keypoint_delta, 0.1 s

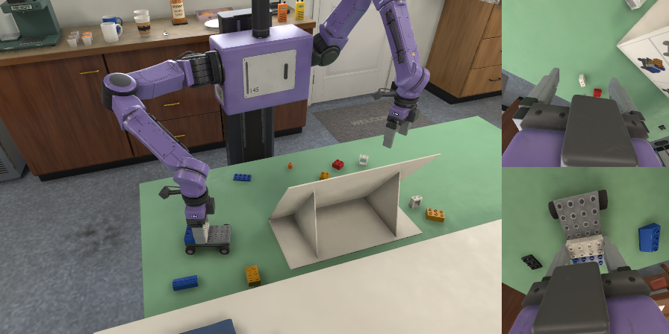R -166 733 649, 0 100 -1, -2 -1 -100, 63. L 463 625 942, 0 100 0, -73 0 -69, 94. Base. Camera 787, -2 62 79, 100 3 0

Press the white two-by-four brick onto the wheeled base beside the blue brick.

R499511499499500491500501515 L500500499 B500500500
